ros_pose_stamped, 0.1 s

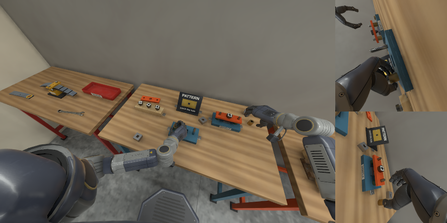R 569 -347 130, 39 -16 -91, 70 69 18, 57, tips 15 11 124, 21 82 126, 4 83 125, -12 83 122, -28 86 109. L 480 54 43, 77 44 -46, -50 87 -1, 30, tips 15 -26 124, 21 -71 125, 4 -71 125, -13 -67 121, -28 -69 109. Base. Camera 109 16 619, 64 15 -75, 23 -97 0
right_pose: {position: {x: 0.5688, y: -0.3475, z: 0.1304}, orientation: {x: 0.396, y: 0.893, z: 0.005, w: 0.215}}
right_gripper: {position: 0.0565}
right_thumb: {thumb_x: 0.0151, thumb_y: 0.0111, thumb_z: 0.1244}
right_index: {index_x: 0.0210, index_y: 0.0821, index_z: 0.1256}
right_middle: {middle_x: 0.0040, middle_y: 0.0830, middle_z: 0.1254}
right_ring: {ring_x: -0.0124, ring_y: 0.0830, ring_z: 0.1217}
right_little: {little_x: -0.0276, little_y: 0.0856, little_z: 0.1093}
left_pose: {position: {x: 0.4803, y: 0.0544, z: 0.0426}, orientation: {x: -0.221, y: 0.824, z: 0.131, w: 0.505}}
left_gripper: {position: 0.0305}
left_thumb: {thumb_x: 0.0149, thumb_y: -0.0257, thumb_z: 0.1240}
left_index: {index_x: 0.0208, index_y: -0.0712, index_z: 0.1254}
left_middle: {middle_x: 0.0045, middle_y: -0.0711, middle_z: 0.1252}
left_ring: {ring_x: -0.0128, ring_y: -0.0671, ring_z: 0.1212}
left_little: {little_x: -0.0280, little_y: -0.0690, little_z: 0.1094}
base: {forward: 0.0000, left: 0.0000, turn_left: 0.000}

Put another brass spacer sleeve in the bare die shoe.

right_pose: {position: {x: 0.6070, y: -0.3812, z: 0.1052}, orientation: {x: 0.355, y: 0.909, z: -0.031, w: 0.219}}
right_gripper: {position: 0.0482}
right_thumb: {thumb_x: 0.0151, thumb_y: 0.0164, thumb_z: 0.1244}
right_index: {index_x: 0.0210, index_y: 0.0797, index_z: 0.1256}
right_middle: {middle_x: 0.0041, middle_y: 0.0810, middle_z: 0.1254}
right_ring: {ring_x: -0.0125, ring_y: 0.0795, ring_z: 0.1217}
right_little: {little_x: -0.0273, little_y: 0.0819, little_z: 0.1093}
left_pose: {position: {x: 0.4804, y: 0.0548, z: 0.0717}, orientation: {x: -0.225, y: 0.825, z: 0.129, w: 0.502}}
left_gripper: {position: 0.0407}
left_thumb: {thumb_x: 0.0150, thumb_y: -0.0189, thumb_z: 0.1240}
left_index: {index_x: 0.0207, index_y: -0.0755, index_z: 0.1254}
left_middle: {middle_x: 0.0045, middle_y: -0.0751, middle_z: 0.1252}
left_ring: {ring_x: -0.0128, ring_y: -0.0755, ring_z: 0.1212}
left_little: {little_x: -0.0280, little_y: -0.0784, little_z: 0.1093}
base: {forward: -0.0001, left: 0.0002, turn_left: 0.000}
